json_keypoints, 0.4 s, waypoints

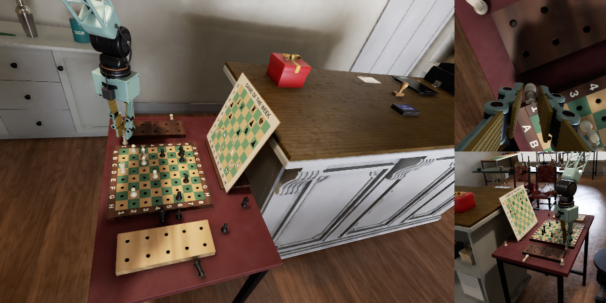R 771 -305 70, -1 0 -100, -49 -87 0, 24. Base. Camera 3 -395 662, 69 -32 -65, -27 -94 19
{"arm": {"points": [771.2, -305.6, 189.6, 781.2, -286.4, 69.5, 759.9, -324.6, 69.6]}, "base": [0.0, 0.0, 0.000]}

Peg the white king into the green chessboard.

{"arm": {"points": [770.0, -305.0, 182.8, 780.4, -286.1, 62.8, 759.1, -324.2, 62.9]}}
